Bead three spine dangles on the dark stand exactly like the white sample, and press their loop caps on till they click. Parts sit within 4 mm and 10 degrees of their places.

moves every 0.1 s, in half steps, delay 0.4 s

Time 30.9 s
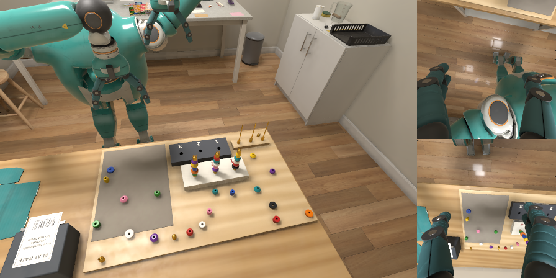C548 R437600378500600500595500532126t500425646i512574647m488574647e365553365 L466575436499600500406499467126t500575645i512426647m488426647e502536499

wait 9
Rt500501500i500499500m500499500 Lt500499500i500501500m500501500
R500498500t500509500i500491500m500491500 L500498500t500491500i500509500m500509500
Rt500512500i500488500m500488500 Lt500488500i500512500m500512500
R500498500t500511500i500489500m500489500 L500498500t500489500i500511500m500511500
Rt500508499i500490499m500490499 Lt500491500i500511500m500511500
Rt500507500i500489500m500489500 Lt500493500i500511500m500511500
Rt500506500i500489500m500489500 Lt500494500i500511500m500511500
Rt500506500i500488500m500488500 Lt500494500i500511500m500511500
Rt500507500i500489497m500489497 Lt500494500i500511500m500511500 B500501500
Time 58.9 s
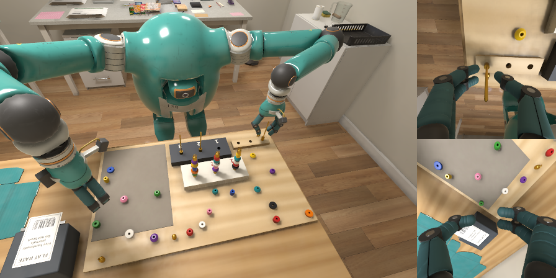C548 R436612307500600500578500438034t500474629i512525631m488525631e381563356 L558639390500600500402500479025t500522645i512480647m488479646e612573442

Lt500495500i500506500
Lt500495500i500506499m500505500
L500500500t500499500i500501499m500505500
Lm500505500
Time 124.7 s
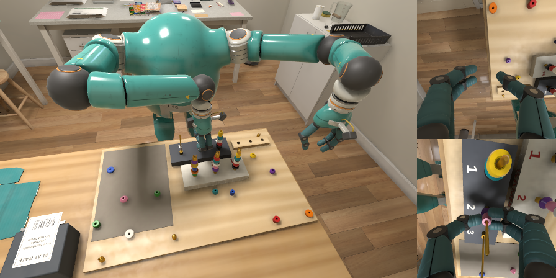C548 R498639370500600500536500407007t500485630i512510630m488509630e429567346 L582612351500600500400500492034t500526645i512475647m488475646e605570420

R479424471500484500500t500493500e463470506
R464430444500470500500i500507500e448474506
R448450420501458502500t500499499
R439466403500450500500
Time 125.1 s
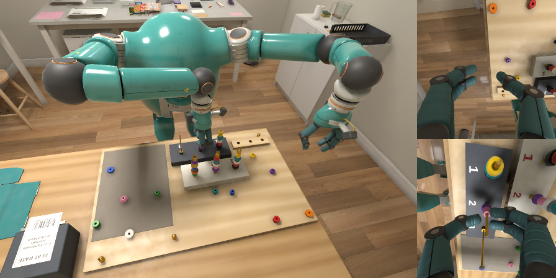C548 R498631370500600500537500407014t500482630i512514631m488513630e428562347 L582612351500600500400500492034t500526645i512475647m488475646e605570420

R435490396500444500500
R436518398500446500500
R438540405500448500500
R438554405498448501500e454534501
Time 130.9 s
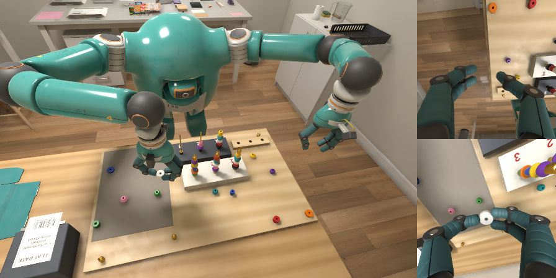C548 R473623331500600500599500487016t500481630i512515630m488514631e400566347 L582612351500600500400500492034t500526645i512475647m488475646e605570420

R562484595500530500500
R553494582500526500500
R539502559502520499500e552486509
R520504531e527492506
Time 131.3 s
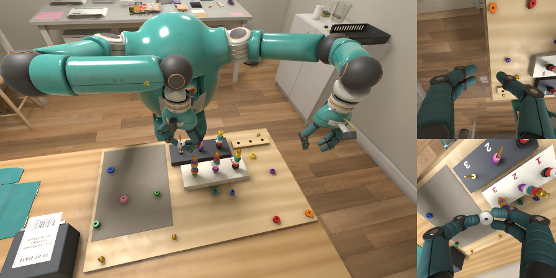C548 R486615351500600500594500466016t500481630i512515630m488514631e412560347 L582612351500600500400500492034t500526645i512475647m488475646e605570420

R506500508
R500500500500500500500
hold
R500504500
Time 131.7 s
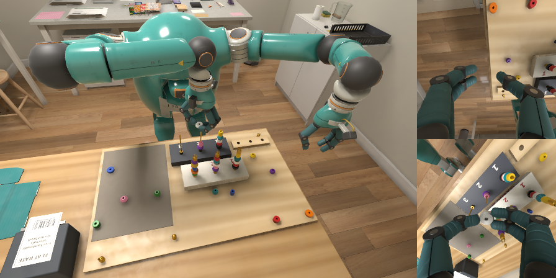C548 R497613369500600500586500449016t500481630i512515630m488514631e426555349 L582612351500600500400500492034t500526645i512475647m488475646e605570420

R500518500
R500536500
R500538500
R500530500
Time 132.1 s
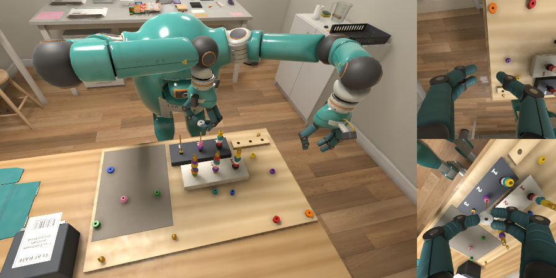C548 R498614370500600500585500448016t500481630i512515630m488514631e427555349 L582612351500600500400500492034t500526645i512475647m488475646e605570420

R500522500
R500518500
R500520500
R500528500
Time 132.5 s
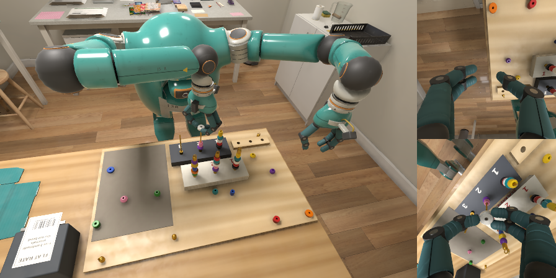C548 R498620370500600500586500448016t500481630i512515630m488514631e427558348 L582612351500600500400500492034t500526645i512475647m488475646e605570420

R500536500
R500542500
R500538500e503514497
R500528500
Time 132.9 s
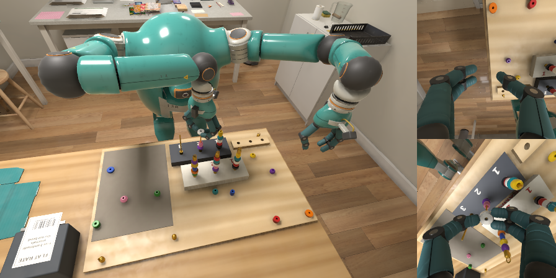C548 R498624370500600500585500448016t500481630i512515630m488514631e428560347 L582612351500600500400500492034t500526645i512475647m488475646e605570420

R500514500
hold
R500500500
hold
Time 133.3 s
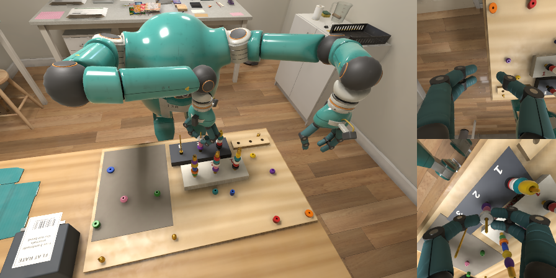C548 R498632370500600500586500448016t500481630i512515630m488514631e429565346 L582612351500600500400500492034t500526645i512475647m488475646e605570420

hold
R500502500m500499500
Rt500499500i500501500m500501500
R500498500t500497500i500503500m500502500
R500490500t500496500i500504500m500504500 L496502499
R499470498t500495500i500505500m500505500 L475510493
R497450497t500495500i500507500m500509500 L448520487
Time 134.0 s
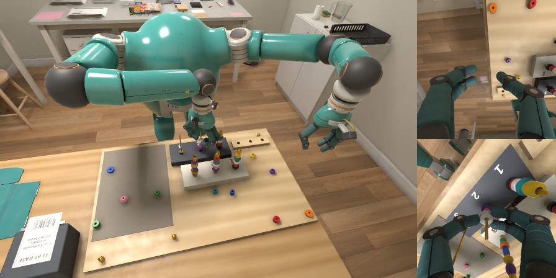C548 R498634370500600500586500448016t500481630i512515630m488514631e429565346 L582612351500600500400500492034t500526645i512475647m488475646e605570420

R487440488t500497500 L419530478
R474444476 L400538473
R453454455 L390542470
R434468439 L388542469
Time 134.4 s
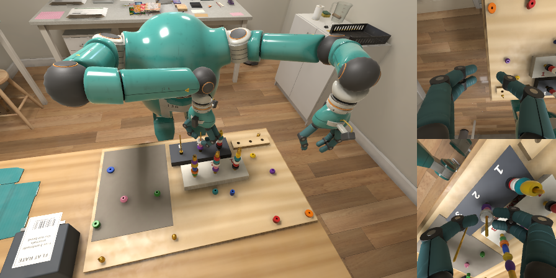C548 R498632370500600500586500448024t500477630i512519630m488517631e428564346 L580613350500600500400500492034t500526645i512475647m488475646e604570419

R419488427e407500506 L386542469
R415504421e405506510 L388542469498500499500
R415520421500500500500 L392542471
R415534419 L390542470
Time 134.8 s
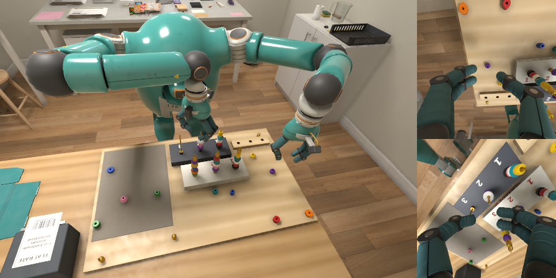C548 R492620364500600500585500448033t500474630i512524630m488524631e420559347 L560620345500600500400500492034t500526645i512475647m488475646e598575408

R417542422 L392542471
R415544421 L395538474
R417542422e442520521 L419530478e438510463
R417542422e448518520 L442522485
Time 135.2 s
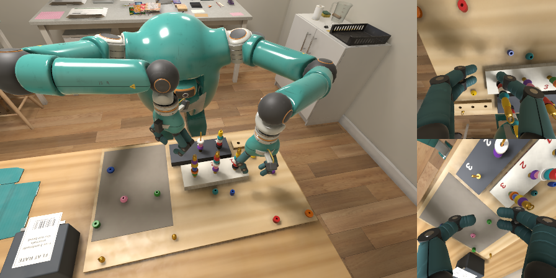C548 R474620348500600500586500448033t500474630i512524630m488524631e400561349 L535630339500600500400500492034t500526645i512475647m488475646e586580393

R417542422e457516519 L469512491
R417542422
R417540422
R420540425
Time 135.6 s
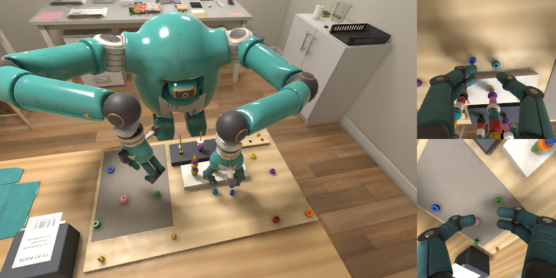C548 R456629331500600501586500448033t500474630i512524630m488524631e385567353 L513638333500600501400500492034t500526645i512475647m488475646e570584382

R436532440 L500500500500502500500
R456522458
R477512479
R493504494
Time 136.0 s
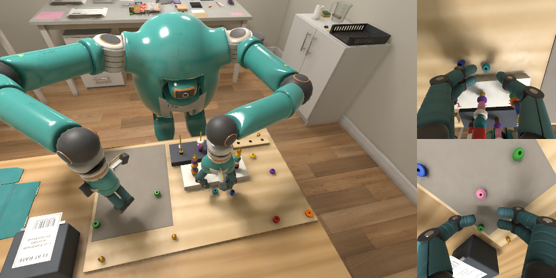C548 R437638314500600501586500448033t500474630i512524630m488524631e377572356 L509639332500600500400500492034t500526645i512475647m488475646e567585380

hold
hold
hold
L500522500t500497500i500504500m500504500
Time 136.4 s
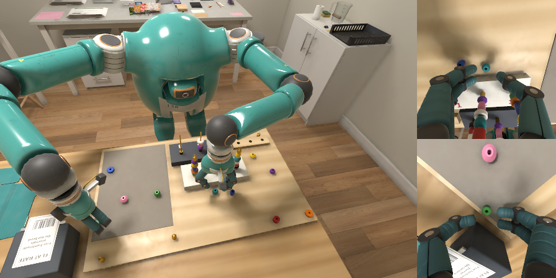C548 R426644304500600500586500448033t500474630i512524630m488524631e375575357 L509639332500600500400500493034t500526645i512475647m488475646e567585380

L500542500t500496500i500505500
L501544502t500496500m500504500
L500530500t500496500i500505500m500504500
L500516500t500496500i500505500m500504500
Lt500496500i500505500m500504500
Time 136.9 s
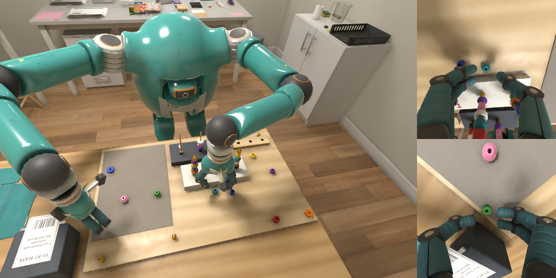C548 R426644304500600500586500448033t500474630i512524630m488524631e375575357 L509641332500600500400500493033t500526645i512476647m488475646e567586380

Lt500496500i500505500m500504500
Lt500496500i500505500m500504500
Lt500496500i500505500m500504500
Lt500496500i500505500m500504500
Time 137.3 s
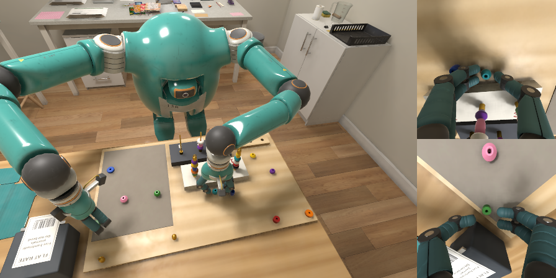C548 R426644304500600500586500448033t500474630i512524630m488524631e375575357 L509648332500600500400500493023t500521645i512482647m488480646e567589380

Lt500501500i500501500m500504500
Lm500505500
Lt500498500i500503499m500501500
Lt500494499i500504499
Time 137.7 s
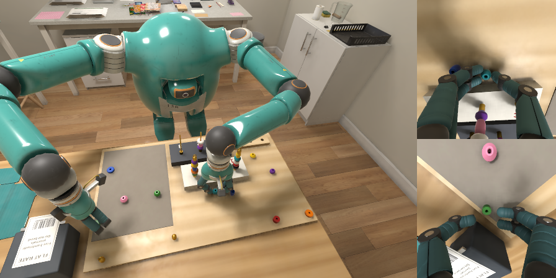C548 R426644304500600500586500448033t500474630i512524630m488524631e375575357 L509648332500600500400500493014t500517645i512486647m488485646e567589380

hold
L500494500m500501499
L500484500i500504499m500502499
L500468500i500505498
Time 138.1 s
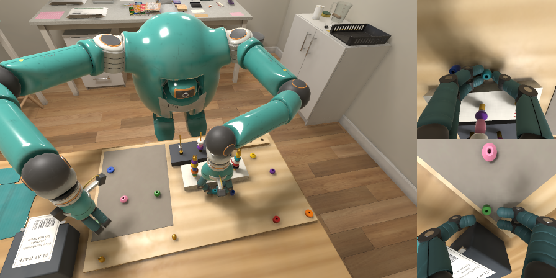C548 R426644304500600500586500448033t500474630i512524630m488524631e375575357 L509648332500600500400500492013t500518646i512487647m488488647e567589380

L499448502t500497499
L496418505
L495394511
L493386517
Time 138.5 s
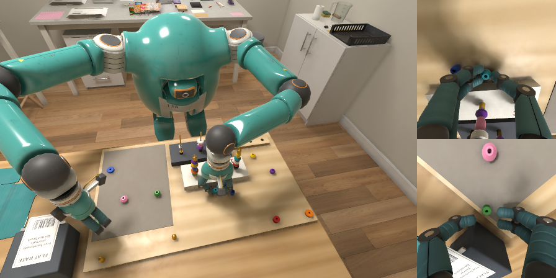C548 R426644304500600500586500448033t500474630i512524630m488524631e375575357 L509646332500600500400500493011t500515646i512487647m488486647e567588380

L494390521
L492412527500498500500e501436511
L486444540e508444515
L477466566e513464514
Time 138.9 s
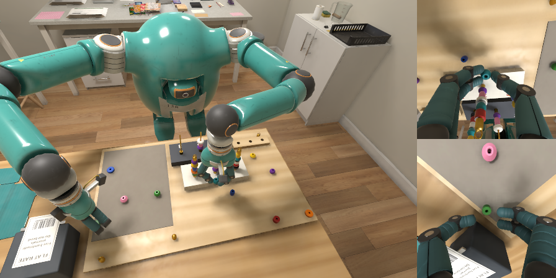C548 R426644304500600500586500448033t500474630i512524630m488524631e375575357 L509630334500600500400500493011t500516646i512488647m488487647e567580380

L469480593e515482513
L465488606e515484513
L464494610
L469502591
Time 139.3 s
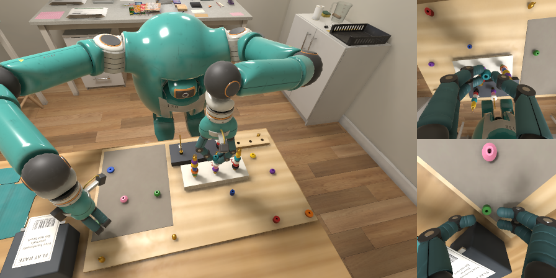C548 R426644304500600500586500448033t500474630i512524630m488524631e375575357 L507611340500600499400500492011t500516646i512488647m488487647e567567382

L476506568
L487506538
hold
hold
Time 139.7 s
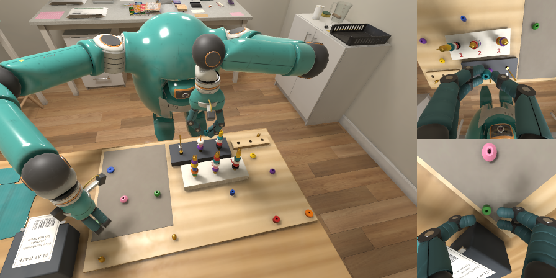C548 R426644304500600500586500448033t500474630i512524630m488524631e375575357 L500608362500600499400500492011t500516646i512488647m488487647e570563385

hold
hold
L498520499
L500536500
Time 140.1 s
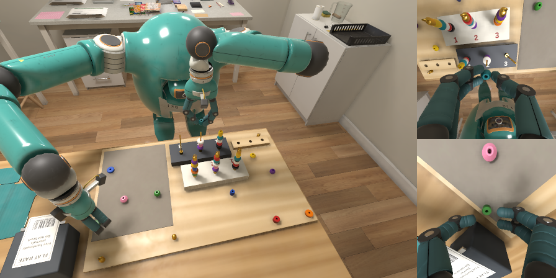C548 R426644304500600500586500448033t500474630i512524630m488524631e375575357 L497609372500600500400500492011t500516646i512488647m488487647e570562385

L500538500
L500530500499500502500
L499522502
L500518500
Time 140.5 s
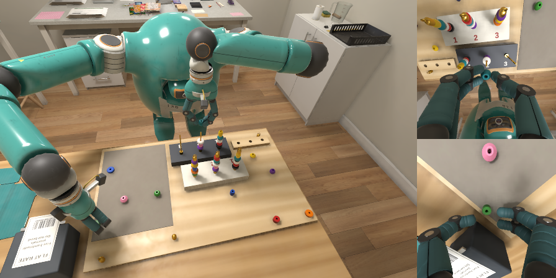C548 R426644304500600500586500448033t500474630i512524630m488524631e375575357 L497610371500600500400500492011t500516646i512488647m488487647e570563384

L500518500
L500522500
L501528498
L500534500
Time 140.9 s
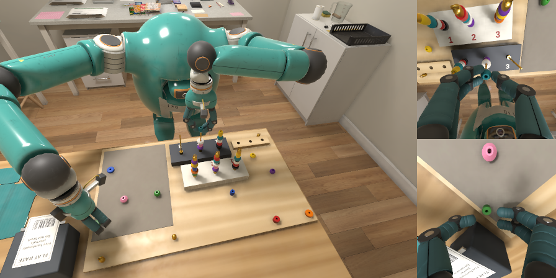C548 R426644304500600500586500448033t500474630i512524630m488524631e375575357 L497617372499600500400500492011t500516646i512488647m488487647e570568384

L500532500
L502526501
L502514501
hold
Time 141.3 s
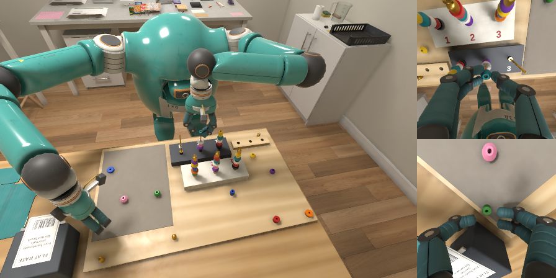C548 R426644304500600500586500448033t500474630i512524630m488524631e375575357 L497622371499600500400499492011t500516646i512488647m488487647e571570383

hold
Li500503499
Lt500499500i500501500m500501500
L500498500t500501500i500499500m500499500
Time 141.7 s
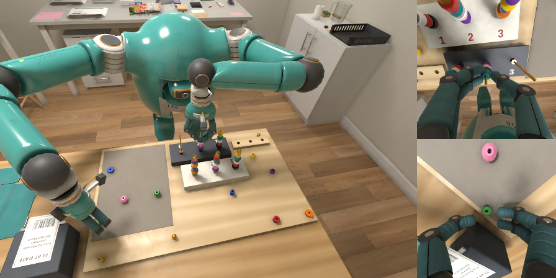C548 R426644304500600500586500448033t500474630i512524630m488524631e375575357 L497627372499600500400499492011t500516646i512488647m488487647e571574383

L500492500t500502500i500498500m500498500
L501472498t500504500i500497500m500496500
L506454493t500505500i500495500m500495500e500470506
L521450479t500508500i500489500m500491500e513466514
L539452459t500506499m500492500e520474518
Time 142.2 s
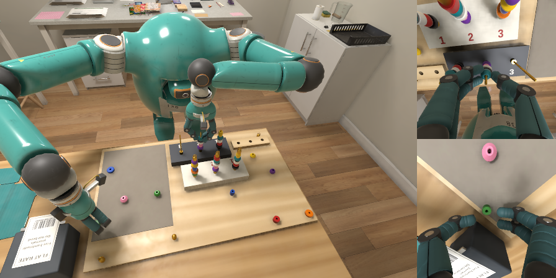C548 R426644304500600500586500448033t500474630i512524630m488524631e375575357 L497627372499600500400499492013t500517646i512487647m488486647e571574383

L560456438i500493499e527488520
L575462422e529494521
L583474416
L583484414
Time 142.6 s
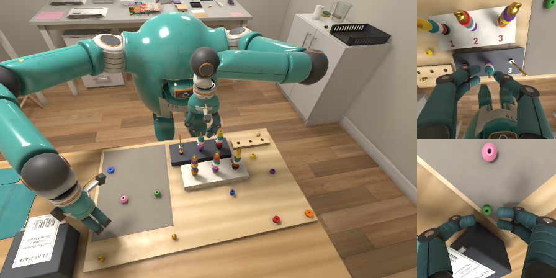C548 R426644304500600500586500448033t500474630i512524630m488524631e375575357 L500618368499600500400499492026t500523646i512480647m488480647e572568384

L577508420501500498500
L571530427
L569550426
L572562425
